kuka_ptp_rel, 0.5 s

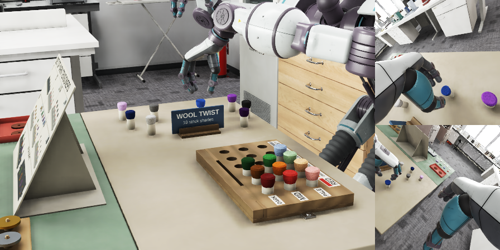R joints 110 83 -23 135 -84 104 -131, 471 -365 1157, 0 0 -100, 100 0 0, 119, tips 21 -14 152, 30 130 154, 6 130 155. L joints 128 35 -82 116 82 -63 22, 646 -81 951, 0 0 -100, -48 88 0, 39, tips 22 -28 153, 34 -88 154, 9 -88 154. Torso joints 289. Base. Camera 1621 1328 1366, -52 -80 -30, -83 55 -4

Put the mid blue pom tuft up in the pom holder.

R: PTP_REL {A1 -0.18, A2 0.23, A3 -0.02, A4 -0.08, A5 0.00, A6 -0.27, A7 -0.18}
L: PTP_REL {A1 -0.72, A2 -1.13, A3 -0.60, A4 -0.11, A5 -1.64, A6 0.37, A7 1.15}
L: GRIP(40.0)
